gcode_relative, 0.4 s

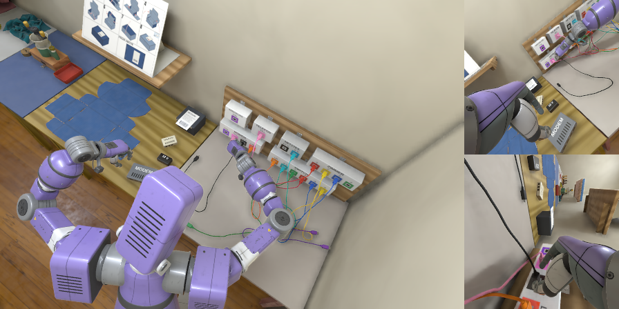R 715 -245 103, 71 -35 -62, 44 90 0, 16, tips 15 25 124, 15 69 125, 6 43 74, -10 40 66. L 459 220 264, 0 -1 -100, -82 57 0, 15, tips 15 -25 124, 15 -68 125, 6 -43 75, -10 -40 67. Base. Camera -22 -173 1251, 51 -3 -86, 11 -99 10

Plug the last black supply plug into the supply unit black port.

T1 G91 G1 X-39.6 Y43.3 Z59.6 A0.5 B0.7 C-0.4 S15.7
T2 G91 G1 X0.0 Y0.0 Z0.0 A0.0 B0.0 C0.0 S15.7
